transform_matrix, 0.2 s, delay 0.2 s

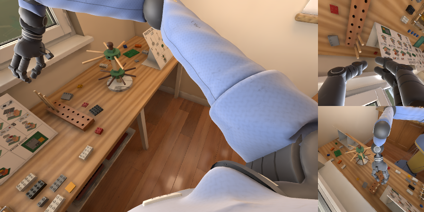R 840 300 289, -6 55 -83, -80 48 37, 18, tips 0 -21 176, 15 20 178, -15 19 178. Base. Camera 129 -32 687, 59 -26 -76, -40 -91 0
matrix: -0.602 -0.796 -0.055 0.840 -0.683 0.479 0.551 0.300 -0.413 0.370 -0.832 0.289; gripper: 0.018; thumb: 0.000 -0.021 0.176; index: 0.015 0.020 0.178; middle: -0.015 0.019 0.178
base: 0.000 0.000 0.000

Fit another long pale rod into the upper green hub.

matrix: -0.627 -0.777 -0.061 0.845 -0.671 0.498 0.549 0.309 -0.396 0.385 -0.834 0.223; thumb: 0.000 -0.022 0.176; index: 0.015 0.019 0.178
base: 0.000 0.000 0.001
